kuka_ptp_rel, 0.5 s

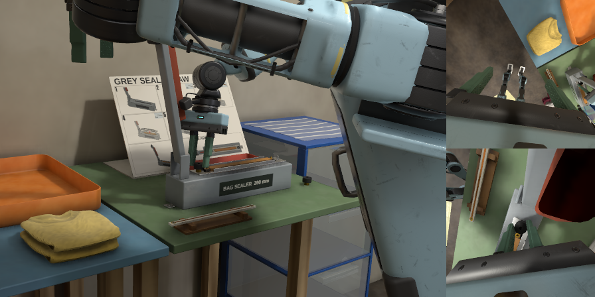R joints -30 106 24 111 102 -53 -53, 394 -408 100, 4 23 -97, 98 -21 0, 25. L joints 119 9 -71 76 -85 112 -110, 495 21 380, 0 0 -100, 0 -100 0, 110. Torso joints 464. Base. Camera 177 868 441, 12 -97 -23, -99 -13 4

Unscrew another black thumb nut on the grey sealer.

R: PTP_REL {A1 -3.84, A2 1.67, A3 3.86, A4 -2.23, A5 3.00, A6 -2.79, A7 -15.55}
R: GRIP(39.9)
L: PTP_REL {A1 -0.25, A2 0.07, A3 0.33, A4 0.22, A5 -0.22, A6 0.20, A7 0.10}
